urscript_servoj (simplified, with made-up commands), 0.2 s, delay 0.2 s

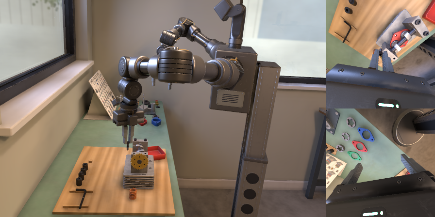R joints 120 32 -113 124 -71 17 -67, 446 -219 1145, 0 0 -100, -92 39 0, 110. L joints 118 67 -122 117 -79 5 -89, 420 463 1074, 1 1 -100, -72 -69 -1, 12. Torso joints 850. Base. Camera 88 1431 1533, 19 -93 -30, -97 -22 6
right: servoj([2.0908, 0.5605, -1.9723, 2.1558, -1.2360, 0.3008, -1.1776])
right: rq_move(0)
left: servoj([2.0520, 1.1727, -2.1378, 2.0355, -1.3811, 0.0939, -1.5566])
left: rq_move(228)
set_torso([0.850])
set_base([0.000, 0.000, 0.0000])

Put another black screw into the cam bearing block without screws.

right: servoj([2.0896, 0.5590, -1.9731, 2.1520, -1.2362, 0.3004, -1.1802])
left: servoj([2.1666, 1.2599, -2.2068, 2.3035, -1.4128, 0.0859, -1.3824])
left: rq_move(255)
set_base([0.000, 0.000, -0.0002])
